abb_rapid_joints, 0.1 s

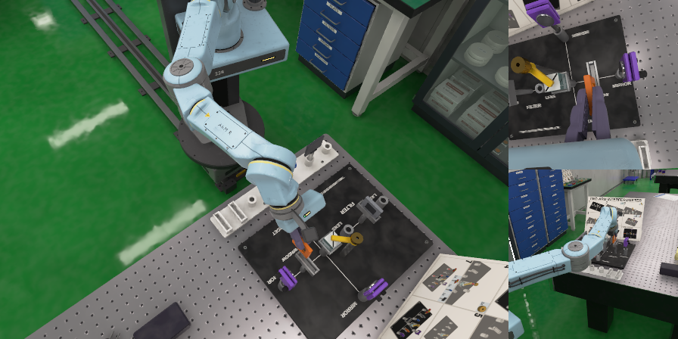R joints 35 88 102 54 102 -74 25, 844 -102 143, 60 16 -79, 25 -97 0, 7. Torso joints 519. Camera 1010 -309 860, -44 22 -87, 40 92 3
MoveAbsJ [34.7,88.4,101.9,54.0,102.0,-73.8,25.3], vmax, fine, tool0;
g_MoveTo 6.7;
Set_torso [519.3];

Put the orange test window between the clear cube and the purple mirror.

MoveAbsJ [34.0,88.4,102.0,52.7,102.1,-73.7,24.6], vmax, fine, tool0;
g_MoveTo 0.0;
